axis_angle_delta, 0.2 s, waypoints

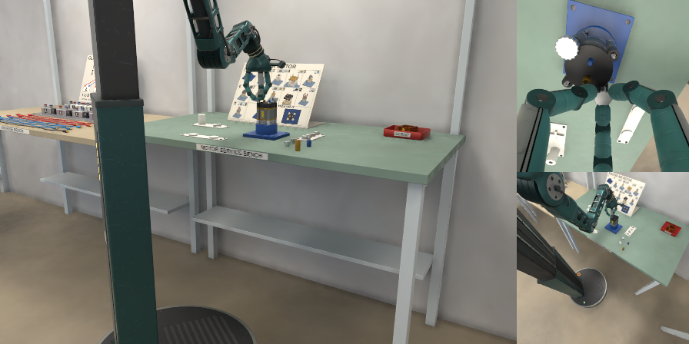R 426 334 1002, 0 0 -100, -95 -31 0, 16, tips 0 -16 151, 14 8 151, -14 8 151. Base. Camera -228 -1204 1166, 38 89 -26, 92 -39 0

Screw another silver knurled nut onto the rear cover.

position: 0.0 0.0 0.0; rotation: 0.00 0.00 -1.00 30.5; gripper: 0.1; thumb: 0.0 0.5 -0.2; index: -1.0 -0.5 -0.5; middle: 1.0 -0.6 -0.5
base: 0.0 0.0 0.0
